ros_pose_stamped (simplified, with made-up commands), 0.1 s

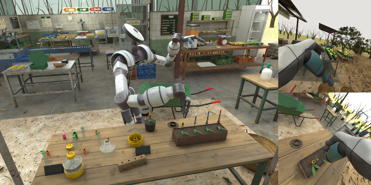R 724 -325 314, 1 1 -100, 32 95 1, 0, tips 21 50 154, 35 68 155, 9 68 155. L 591 450 713, 81 -20 -55, -49 -75 -44, 119, tips 21 13 152, 30 -130 154, 6 -130 154. Base. Camera 1054 -1535 1041, -48 77 -42, 85 52 -2
right_pose: {position: {x: 0.7235, y: -0.3251, z: 0.3136}, orientation: {x: 0.163, y: 0.987, z: 0.003, w: 0.002}}
right_gripper: {position: 0.0000}
right_thumb: {thumb_x: 0.0213, thumb_y: 0.0502, thumb_z: 0.1538}
right_index: {index_x: 0.0346, index_y: 0.0683, index_z: 0.1551}
right_middle: {middle_x: 0.0094, middle_y: 0.0677, middle_z: 0.1547}
left_pose: {position: {x: 0.5908, y: 0.4504, z: 0.7135}, orientation: {x: -0.812, y: 0.343, z: -0.466, w: 0.072}}
left_gripper: {position: 0.1190}
left_thumb: {thumb_x: 0.0213, thumb_y: 0.0135, thumb_z: 0.1519}
left_index: {index_x: 0.0299, index_y: -0.1296, index_z: 0.1536}
left_middle: {middle_x: 0.0058, middle_y: -0.1301, middle_z: 0.1545}
base: {forward: 0.0000, left: 0.0000, turn_left: 0.000}

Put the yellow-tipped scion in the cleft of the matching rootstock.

right_pose: {position: {x: 0.7233, y: -0.3266, z: 0.3036}, orientation: {x: 0.181, y: 0.983, z: 0.016, w: 0.002}}
right_thumb: {thumb_x: 0.0222, thumb_y: 0.0544, thumb_z: 0.1517}
right_index: {index_x: 0.0338, index_y: 0.0652, index_z: 0.1541}
right_middle: {middle_x: 0.0093, middle_y: 0.0654, middle_z: 0.1538}
left_pose: {position: {x: 0.5908, y: 0.4504, z: 0.7134}, orientation: {x: -0.812, y: 0.343, z: -0.466, w: 0.072}}
base: {forward: 0.0002, left: 0.0001, turn_left: 0.000}
